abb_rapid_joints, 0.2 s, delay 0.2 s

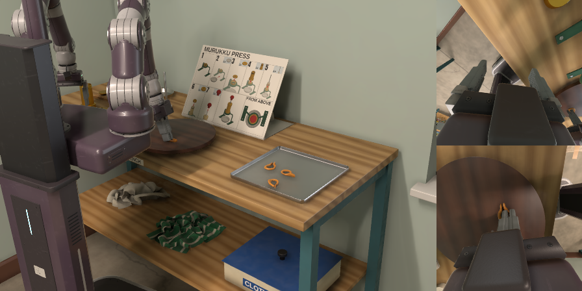R joints -30 24 32 109 -33 29 153, 335 -96 843, -1 -31 -95, -100 2 0, 4. L joints 30 8 31 115 -1 26 5, 320 339 908, 0 0 -100, 57 -82 0, 94. Torso joints 678. Base. Camera -973 -1136 1543, 77 49 -41, 52 -85 -3
T_ROB_R: MoveAbsJ [-30.4,23.7,32.0,109.1,-33.3,29.0,153.0], vmax, fine, tool0;
T_ROB_R: g_MoveTo 3.7;
T_ROB_L: MoveAbsJ [29.8,8.2,30.8,115.1,-0.6,25.8,5.3], vmax, fine, tool0;
T_ROB_L: g_MoveTo 94.0;
Set_torso [677.9];
Set_base [0.0,0.0,0.0];

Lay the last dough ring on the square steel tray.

T_ROB_R: MoveAbsJ [-29.9,21.7,29.9,110.2,-30.7,31.5,149.5], vmax, fine, tool0;
T_ROB_R: g_MoveTo 6.7;
